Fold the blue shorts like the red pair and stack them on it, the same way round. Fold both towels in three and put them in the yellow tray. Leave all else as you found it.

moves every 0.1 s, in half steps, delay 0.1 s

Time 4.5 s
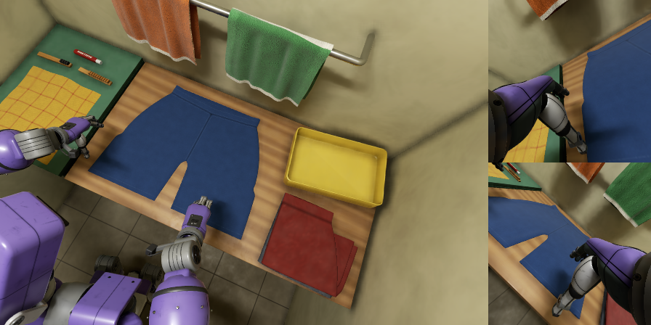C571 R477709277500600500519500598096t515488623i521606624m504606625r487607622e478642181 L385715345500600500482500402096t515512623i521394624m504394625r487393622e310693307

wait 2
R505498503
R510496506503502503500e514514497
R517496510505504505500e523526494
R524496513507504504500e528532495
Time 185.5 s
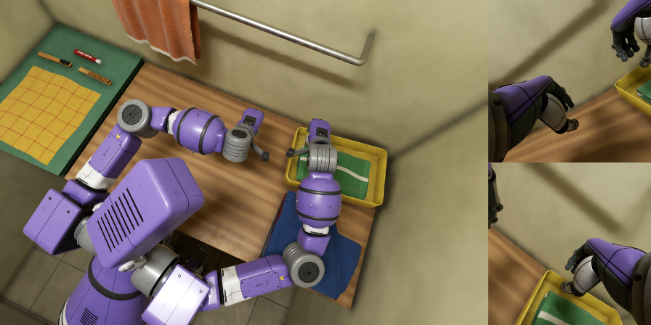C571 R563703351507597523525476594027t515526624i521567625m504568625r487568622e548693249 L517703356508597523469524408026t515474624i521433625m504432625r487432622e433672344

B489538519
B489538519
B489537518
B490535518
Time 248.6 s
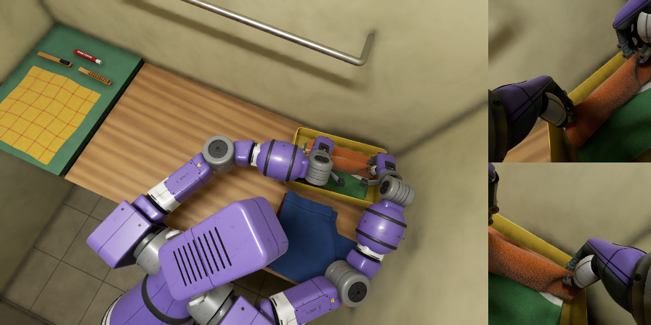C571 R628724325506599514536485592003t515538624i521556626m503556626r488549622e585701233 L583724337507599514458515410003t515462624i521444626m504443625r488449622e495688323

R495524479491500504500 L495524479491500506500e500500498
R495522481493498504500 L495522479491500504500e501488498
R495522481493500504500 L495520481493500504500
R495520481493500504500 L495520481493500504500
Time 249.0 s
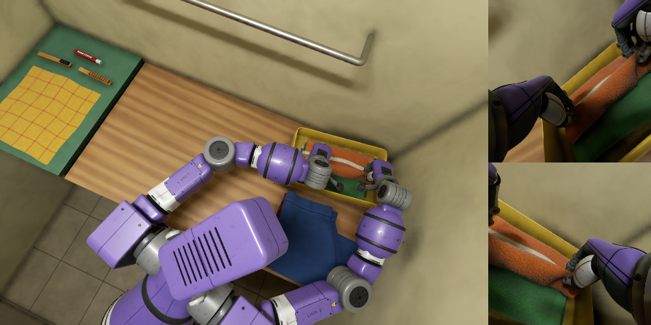C571 R627729321504600509536491593003t515538625i521556626m503556626r488549622e586701229 L582728332504600509458509410003t515462624i521444626m504443625r488449622e495688323

R494520483493500504500 L496522483493500504500
R496518483493500504500 L496518484493500504500
R496518483492500502500 L494518485493500504500
R497516486492500502500 L496516484495500503500
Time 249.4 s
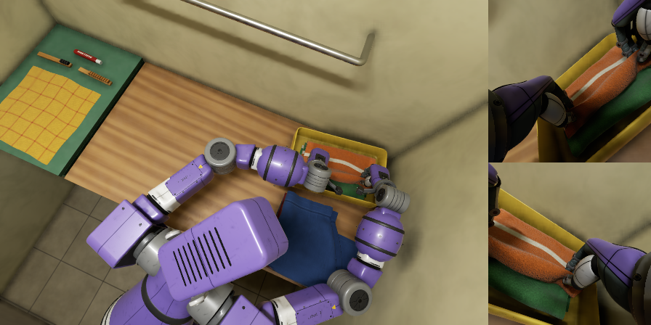C571 R626733316502600503536496593003t515538625i521556626m503556625r488549622e587703227 L581733328501600503458503409003t515462624i521444626m504443625r488449622e496690322

R497514488495500503500 L497514486496500501500
R498512490497500503500 L497512488496500501500
R498506492
R500502498498500500500 L500502498
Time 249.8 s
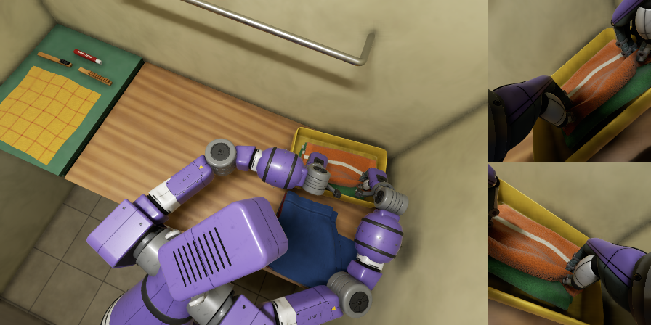C571 R625735314500600500536500593003t515538625i521556626m503556625r488550622e587704226 L580735326500600501458501409003t515462624i521444625m504443625r488449622e496692322

hold
hold
R499500496 L500500498498500500500
R496502493t504531485i499482492m501492496r500503500 L499502494t504469485i499517492m500508496r499497500
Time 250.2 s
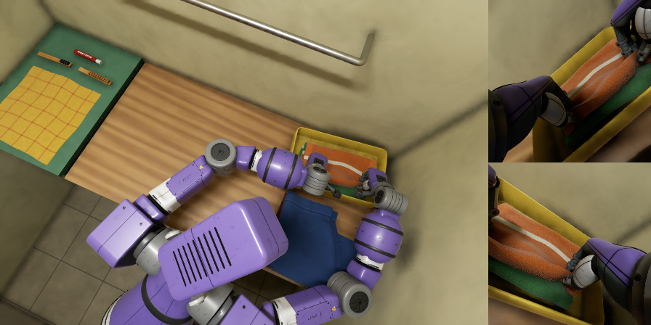C571 R625735314500600500536500593003t515538625i521556626m503556625r488550622e587704226 L580735326500600500458500409003t515462624i521445625m504443625r488449622e496692322

R496502491t501511494i500496497m501501498r499511500 L496504493t502489495i499503497m500499499r499492500
R498502492t499493499i499509499m501510499r500514500 L497502495t500508500i498491500m500492500r500486500
R499500496t499489500i498511500m501511500r500510499 L499500496t499512500i497489500m500491500r501490499
Rt499487501i499510500m501509501r500509499 Lt500514500i499490500m500492500r500491500
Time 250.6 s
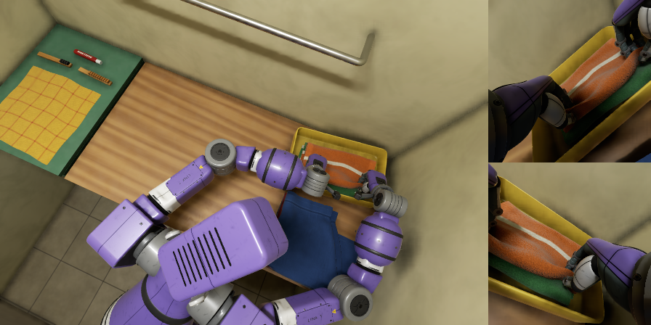C571 R625736312500600500536500593017t515532624i521563625m504565625r487563622e587704224 L579736325500600500458500409017t515468624i521437625m504436625r488437621e496692322

R500498500t500492501m500504501r500505500 L500498500t500508500
R500496500t500498500i500501500m500500501 L500496500t500502500i500499500m500499500
R500494500m500499500 L500494500
R500494500 L500494500t500495500r500503500
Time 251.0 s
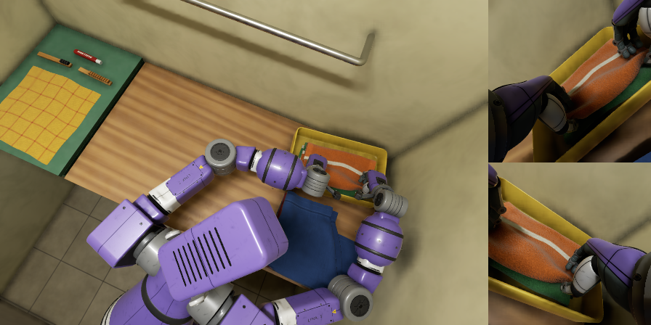C571 R625735312500600500536500593028t515525624i521568625m504568626r487568622e587704224 L579735324500600500458500409028t515475624i521432625m504432625r487433622e496692322

R500492500t500501500i500499500 L500492500t501489498i500504499m500502499
R500492500 L500492500t501485496i500506498m500503499
R500494500 Lt501490498i500505499r500502500
Lt499509502i500497501m500499501r500496500
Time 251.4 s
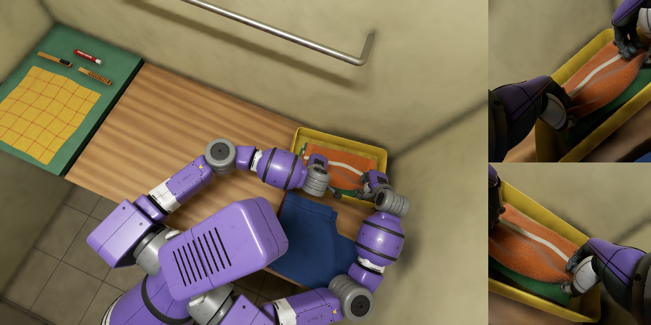C571 R625734312500600500536500593026t515526624i521567625m504567625r487568622e587703224 L579734324500600500458500409011t516462621i521437624m504434624r487436622e496691322

L500500500t499513503i500495502
Lt499512502
Rt500498500i500503500m500503500r500503500 L500498500i500497500m500498500r500498500
R500488502t500492500i500508500m500508500r500508500 L500488500500502500500t500507500i500493500m500493500r500493500
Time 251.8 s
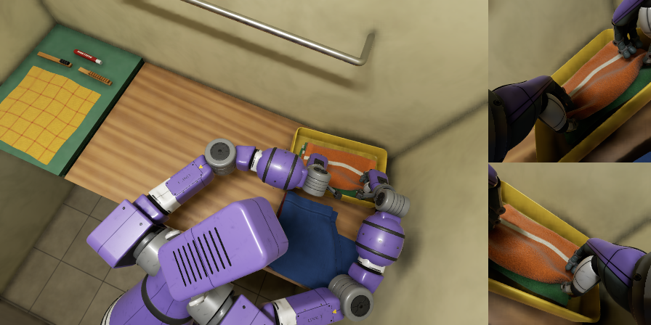C571 R625733312500600500536500593027t515526624i521568625m504568625r487568622e587703224 L579733324500600500458500409028t515475624i521432626m504432625r487432622e496691322

R500474502500502500500t500488500i500511500m500511500r500512500 L500476500t500511500i500488500m500488500r500488500e500480500
R498464500500504500500i500509500 L498464500500504500500e500464500
R496460501502504500500t500495500 L498458500i500495500e498458499
R497454503503502497500 L498452500502504500500e494464499
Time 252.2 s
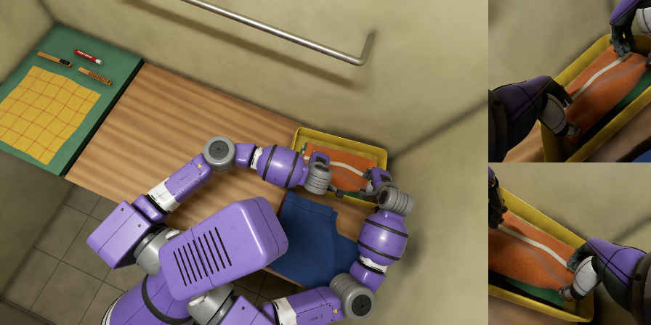C571 R624726313500600500538500592049t515515624i521579625m504579625r487580622e587700225 L579726324500600500455500410049t514485624i521421626m504421625r487420622e495685322

R497452503507502496500 L497452503506504499500e492472502
R490450502511502495500e505484486 L491450504511502495500e489472507
R488448503513500495500 L486448503513500493500e486468510
R484446504515500494500 L484446504515498492500e483472508
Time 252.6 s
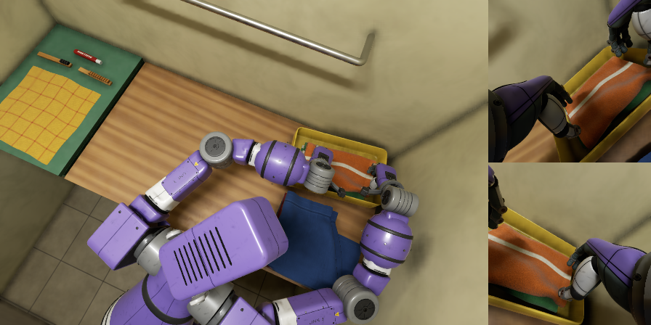C571 R623715314504600508539491592050t515514624i521579625m504579625r487580622e588696223 L578715325504600507454508412050t515486624i521421626m504421625r487420622e493678323

R481454507515500494500 L481452507515500492500e486476510
R481456507513500495500 L481456507513500493500e479478513
R479460507511500495500 L479460507511500495500e480478511
R481466507511500495500 L481466507509500496500e482478509
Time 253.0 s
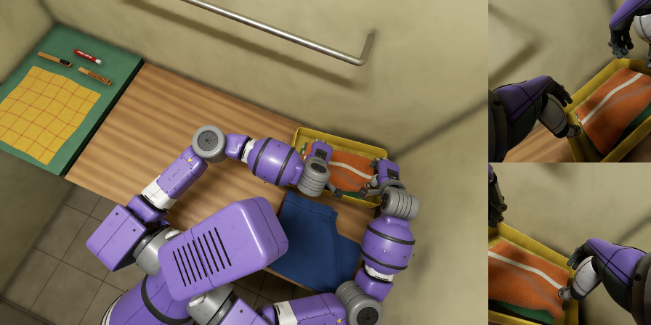C571 R619705315508598518538480590050t515514624i521579625m504579625r487580622e588695220 L573705327508598517455519413050t515486624i521421626m504421625r487420622e489673326

R485472506509500496500 L483472506509500496500e485484508
R491484504 L491484504
R496494501502500500500
L500500500
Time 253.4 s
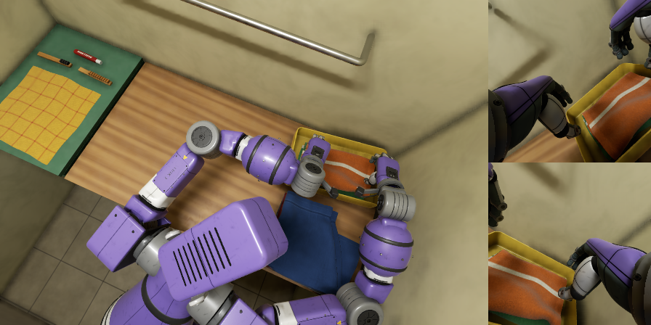C571 R616701316510597522538475589050t515514624i521579625m504579625r487580622e589695219 L571701328510597521455524414050t515486624i521421626m504421625r487420622e486671327

hold
hold
B498502501
B494506501
B489512502
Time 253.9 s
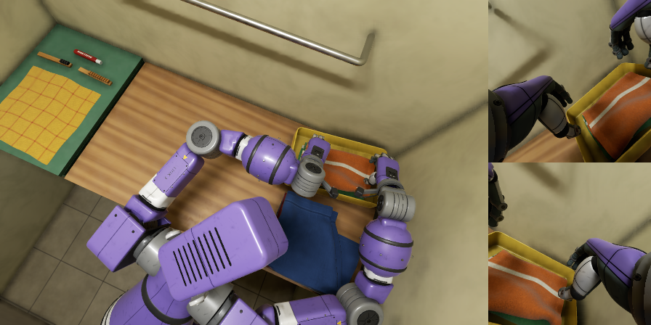C571 R616701316510597523538475589050t515514624i521579625m504579625r487580622e587695219 L571701328510597521455523414050t515486624i521421626m504421625r487420622e485671327

B484516503
B480520505
B476524505
B473528506
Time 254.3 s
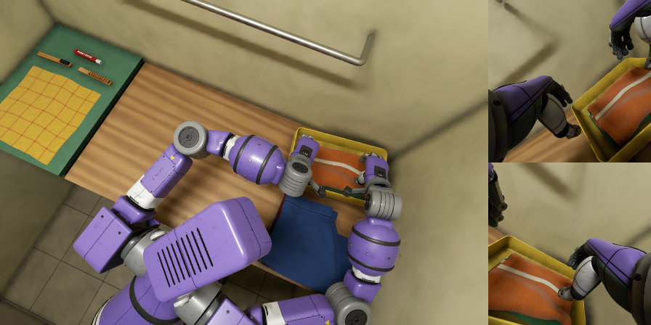C571 R604701317509597523537475590050t515514624i521579625m504579625r487580622e575695220 L559701328510597521456523413050t515486624i521421626m504421625r487420622e471671326

B470530507
B468532507
B466534507
B465536507
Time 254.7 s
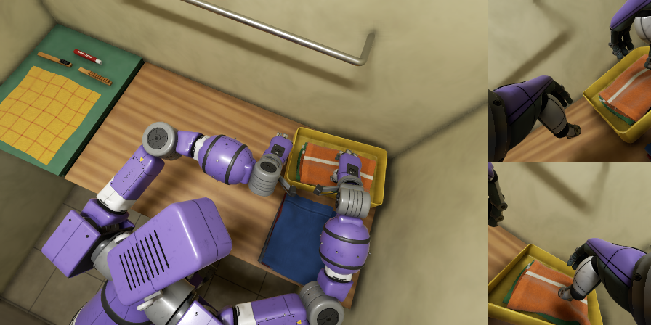C571 R583701318509597523535475590050t515514624i521579625m504579625r487580622e555695220 L537701329510597522458524412050t515486624i521421626m504421625r487420622e449671325

B464537508
R498498500 B464536508
B465535508
B467534507
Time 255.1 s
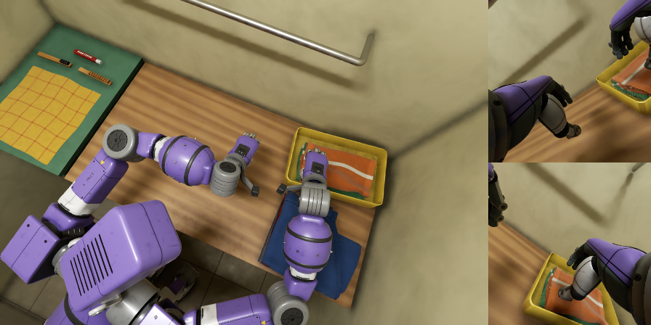C571 R557701319509597523533475591050t515514624i521579625m504579625r487580622e533695221 L512701329509597522460524411050t515486624i521421626m504421625r487420622e424671322

B468532507
B470530507
B473527506
B477524505
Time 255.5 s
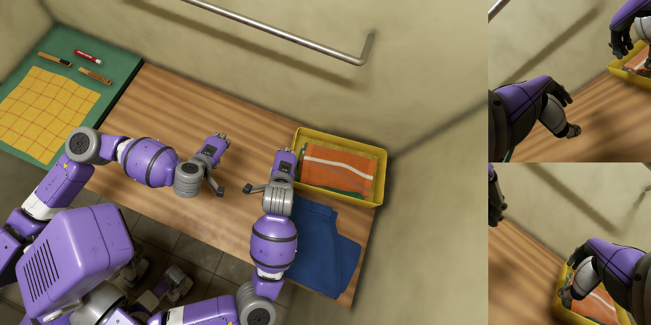C571 R536701320508597523531475592050t515514624i521579625m504579625r487580622e514695221 L490701328509597522462524410050t515486624i521421626m504421625r487420622e403671320

B481519504
B486515503
B490511502
B494506501
